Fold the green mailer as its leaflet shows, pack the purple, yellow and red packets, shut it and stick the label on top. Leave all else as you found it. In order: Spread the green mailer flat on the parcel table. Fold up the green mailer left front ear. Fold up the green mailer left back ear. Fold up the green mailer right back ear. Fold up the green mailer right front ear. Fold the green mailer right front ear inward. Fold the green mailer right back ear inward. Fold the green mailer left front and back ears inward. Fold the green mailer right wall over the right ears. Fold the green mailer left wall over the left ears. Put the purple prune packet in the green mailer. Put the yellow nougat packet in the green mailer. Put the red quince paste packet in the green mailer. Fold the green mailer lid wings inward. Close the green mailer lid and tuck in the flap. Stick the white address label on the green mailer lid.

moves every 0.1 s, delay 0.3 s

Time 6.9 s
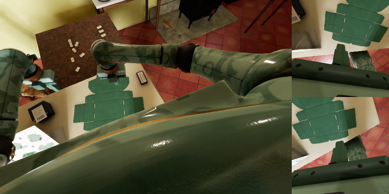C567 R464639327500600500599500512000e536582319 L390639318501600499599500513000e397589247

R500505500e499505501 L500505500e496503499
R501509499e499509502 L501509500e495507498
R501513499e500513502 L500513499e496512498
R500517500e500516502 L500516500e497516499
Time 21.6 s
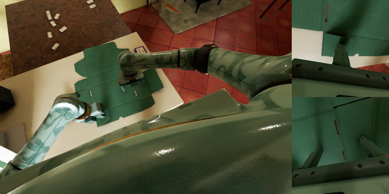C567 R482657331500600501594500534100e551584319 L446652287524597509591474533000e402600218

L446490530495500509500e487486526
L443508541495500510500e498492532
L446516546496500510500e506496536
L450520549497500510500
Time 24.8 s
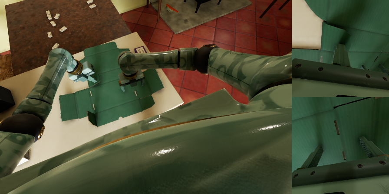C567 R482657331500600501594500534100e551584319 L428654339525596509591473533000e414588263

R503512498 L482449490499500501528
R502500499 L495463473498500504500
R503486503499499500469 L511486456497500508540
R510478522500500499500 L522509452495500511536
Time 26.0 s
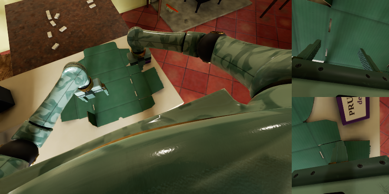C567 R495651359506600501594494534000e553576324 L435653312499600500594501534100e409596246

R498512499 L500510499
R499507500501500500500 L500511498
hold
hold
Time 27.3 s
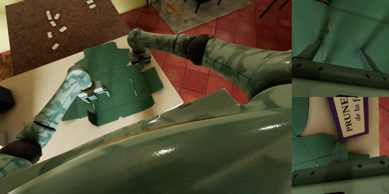C567 R494657364507600502594493534000e545577323 L435657313499600500594501534100e411597247

R475477491494500517500
R465482486494500514500
R457490483495499510500
R456500484497500506500
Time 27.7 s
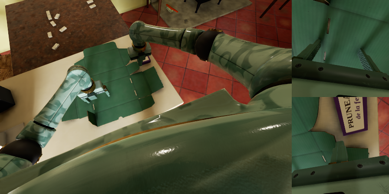C567 R491648364495600499594505533000e551575326 L435657313499600500594501535100e410597247

R459509486499500504500
R464520487499500504500
R471529490498500505500
R481529494
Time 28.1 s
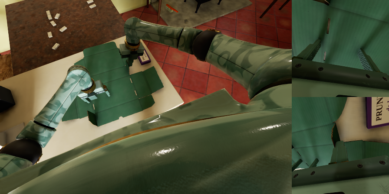C567 R476643358480598493592521533000e547575325 L435657313499600500594501535100e411597247

R491521498
R502497502501500499500
R511472505501500498500
R521453506501500497500
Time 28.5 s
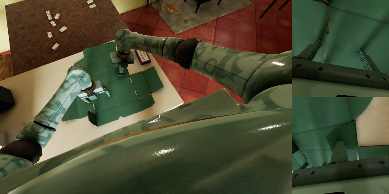C567 R464653353475596490591527532000e534579319 L435657313499600500594501535100e411597247

R529447502501500497500e544482521
R542465488502500494500
R554491472503500490500
R557509460503500488500
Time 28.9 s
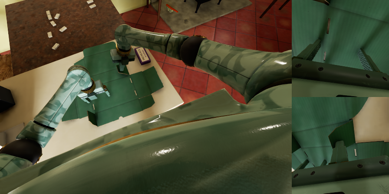C567 R467644354477597492591524533000e541576323 L435657313499600500594501535100e411597247

R553517455502500489500
R550522452502500490500
R549524451502500491500
R547524451502500491500
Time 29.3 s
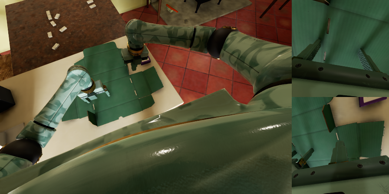C567 R487637344488599497593512533000e562574326 L435657313499600500594501535100e411597247

R543525454502500492500
R527528468501500494500
R511530484
R502523494
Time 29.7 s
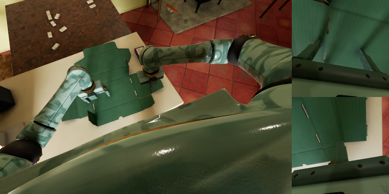C567 R507646323501600501594499534000e577577320 L435657313499600500594501535100e411597247

R499513498
R496505499
R494503499
R491503498500500500500
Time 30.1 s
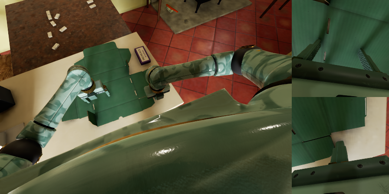C567 R515657314506600502594493533000e580582315 L435657313499600500594501535100e411597247

R490503497
R491498498
R493492499499500502500
R492482499498500505500
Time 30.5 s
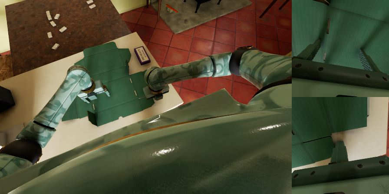C567 R513657314507600503594492534000e578582316 L435657313499600500594501534100e410597247

R488475498497500510500
R481473495495500515500
R475475493494500518500
R465481489494500515500
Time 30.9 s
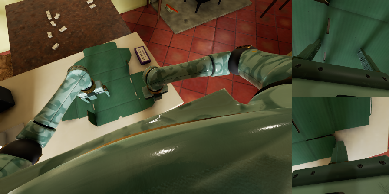C567 R512654313505600501594494534000e578581316 L435657313499600500594501534100e410597247

R457489487496500511500
R456499486498500506500
R460508486499500504500 L501511497
R465520487498500504500
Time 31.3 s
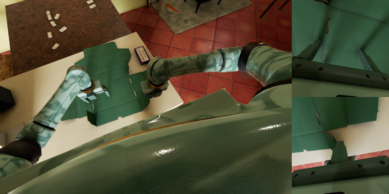C567 R503644310485599494593516533000e582579316 L435657314499600500594501534100e410597247

R471528490498500505500
R482528494499500504500
R491521497
R500505500500500500500
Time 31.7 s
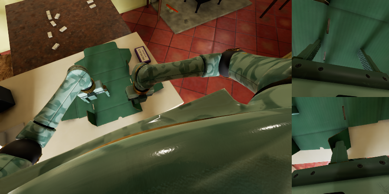C567 R486647304478597492592523533000e569586315 L435657313499600500594501534100e411597247

R506487503500500499500 L502508498500500499500
R512469506501500498500 L503494499501503499500
R516457508501499498510 L507479502503508498500
R518456506502492498507 L515476508509522495500
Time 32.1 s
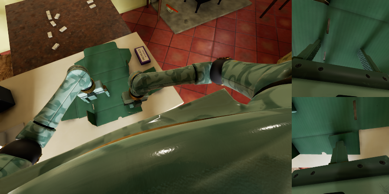C567 R481655302475596491591527533000e566590312 L435657313499600500594501534100e411597247

R517461505504484498514 L525485511514537493500
R514474505506474497500 L530494512517544492500
R512485505508467496527 L531497512518545492500
R510493503509465496500 L531498512518544492500
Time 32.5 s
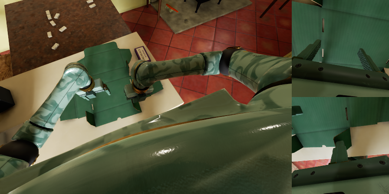C567 R487639304478597492590524537000e571583317 L439651314503600506598496519100e409596245

R508496502508464496517 L531498511518544492500
R505499501508464496500 L531498511518545492500
R503502501508465496518 L530500511518543492500
R501504500508465496500 L524509510515535493500
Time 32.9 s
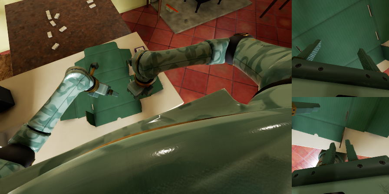C567 R493632306485599494566514573027e572576322 L452650319524595521588488454100e407597243

R501505500508465495518 L518517507510525495500
R501505499508465495500 L509519503505514497500
R500505499508467496508 L503516500502505499500
R499504499506474497500 L501512499
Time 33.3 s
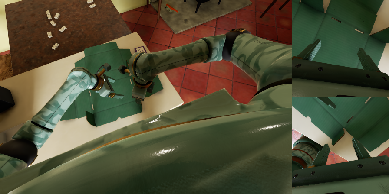C567 R494632306492600500521502598062e568574324 L464651324548585521545497411100e409596247

R500502499504482498500 L500512498
R500501500502491499500
R500501501 L499512498
hold
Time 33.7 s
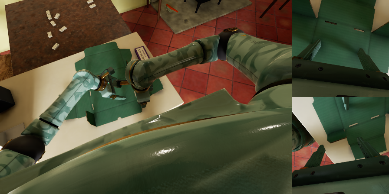C567 R494634306497600508474491596088e564574325 L466656325553583518533499406100e413597249

hold
hold
hold
hold
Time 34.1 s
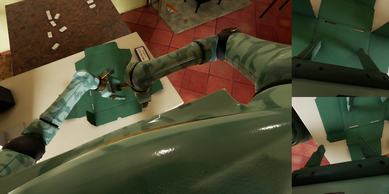C567 R494634307497599510467490594088e563574325 L466656325554582518533499406100e413597249

R500500502
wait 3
R500509500
R499518499
R497529499500501500500
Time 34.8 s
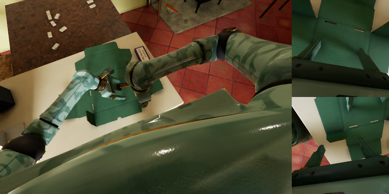C567 R494634307497599510467490594088e564574325 L466656325554582518533499406100e413597249

R496535499
R497533499500501501500
R498523500500501501500
R498507503
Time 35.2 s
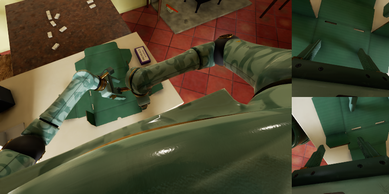C567 R493643306497599510468490594088e563578323 L466656325554582518533499406100e413597249

R497494506
R497486510
R496484513
R493480520502500500500
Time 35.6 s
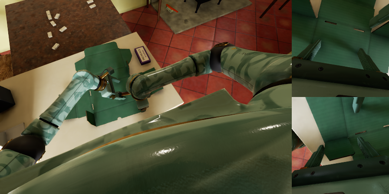C567 R492651307497599510468490594088e563583320 L466656325554582518533499406100e413597249

R491478526503500501500
R489480531504500501500
R488486535504501501500
R487493536503500501500
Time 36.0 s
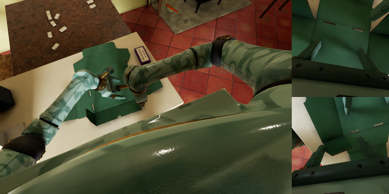C567 R490643312497599510468490594089e562579323 L466656326554582519534499406099e413597249

R487498534503500501500
R489503530503500501500
R490504525
R492491522502500501500
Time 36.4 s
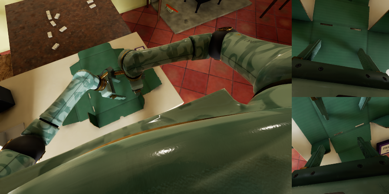C567 R486638325496599514469486594088e560574326 L466656326554582519534499406099e413597249

R492478524502500501500
R488484539504500501500
R483501553505500502503
R485518549505500502500 L500512497
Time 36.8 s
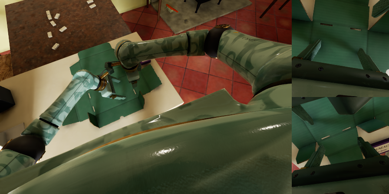C567 R482636336495598517469482593088e556573327 L466656326554582519534499406099e413597249

R489529536504500502500
R494537519503500501500
R498540507
R500535501
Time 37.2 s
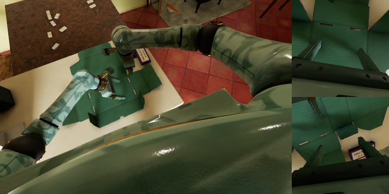C567 R476638354493597522469477592091e550571328 L466656326554582519534499406099e413597249

R501527499
R501512496
R502500494
R503495492
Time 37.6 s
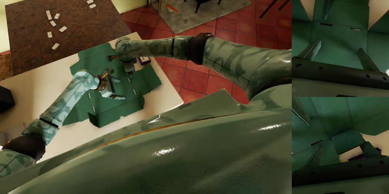C567 R475653358492597524469475592091e545577323 L466656326554582519534499406099e413597249

R504489490
R504483487
R506480483
R507482478
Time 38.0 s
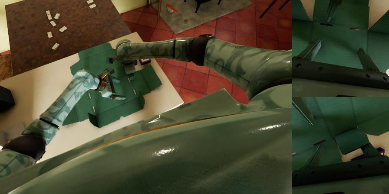C567 R476652355492597524469474592091e546578323 L466656325554582518534499406099e413597249

R508486474500500500497
R509492471
R509496471499500500481
R509502473
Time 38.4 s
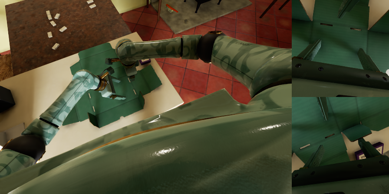C567 R479644347492597525469474592089e552576325 L466656325554582518534499406099e413597249

R508507477499500499476
R503507490
R499504503500500500483
R497503509
